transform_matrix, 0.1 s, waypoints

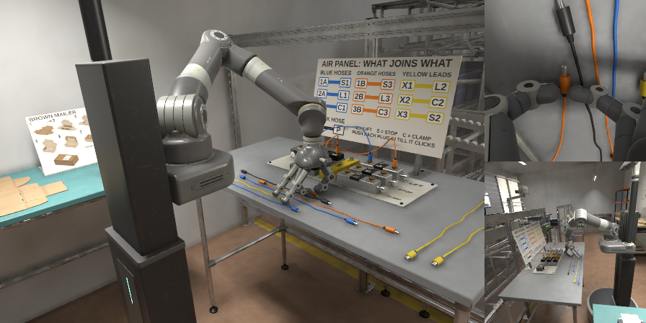R 481 -77 9, -2 1 -100, -93 35 2, 10, tips 0 -19 157, 30 120 161, 0 14 158, -30 124 157. Base. Camera -375 -801 521, 58 75 -32, 77 -63 -8
matrix: -0.355 -0.935 -0.018 0.481 -0.935 0.355 0.008 -0.077 -0.001 0.020 -1.000 0.009; gripper: 0.010; thumb: 0.000 -0.019 0.157; index: 0.030 0.120 0.161; middle: 0.000 0.014 0.158; ring: -0.030 0.124 0.157
base: 0.000 0.000 0.000

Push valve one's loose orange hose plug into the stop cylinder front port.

matrix: -0.354 -0.935 -0.016 0.485 -0.935 0.354 0.008 -0.079 -0.002 0.018 -1.000 0.009; gripper: 0.008; thumb: 0.000 -0.019 0.156; index: 0.030 0.123 0.158; middle: 0.000 0.015 0.159; ring: -0.030 0.123 0.158
